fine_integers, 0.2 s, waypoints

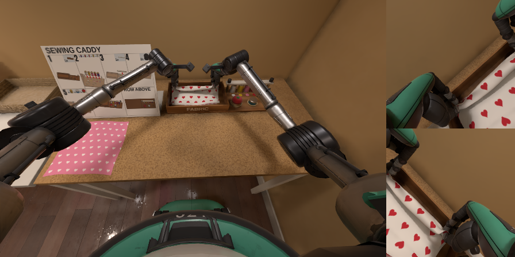R 694 -134 880, 14 0 -99, 97 23 13, 0, tips 15 31 124, 22 45 124, 6 44 124, -11 43 56, -22 42 51. L 695 66 882, 14 1 -99, -98 12 -13, 0, tips 16 -28 123, 22 -42 122, 5 -40 121, -10 -43 56, -22 -42 51. Base. Camera 126 -3 1294, 57 -2 -82, -4 -100 0
69419,-13396,88040,18854,23711,1228,0,1541,3129,12400,2166,4524,12377,569,4376,12383,-1051,4262,5564,-2197,4166,5081,69550,6584,88227,-20071,22733,-1308,0,1597,-2758,12331,2226,-4157,12249,475,-3957,12107,-1046,-4284,5581,-2197,-4185,5065,0,0,0

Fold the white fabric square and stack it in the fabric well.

68477,-13361,89484,19083,23998,842,0,1746,5236,11683,1976,3693,11974,475,3710,11889,-1075,4256,5584,-2149,4166,5080,68607,6619,89672,-20290,22986,-857,0,1728,-4320,11920,2014,-3686,12027,513,-3727,11971,-1066,-4296,5579,-2156,-4187,5058,19,1,-2
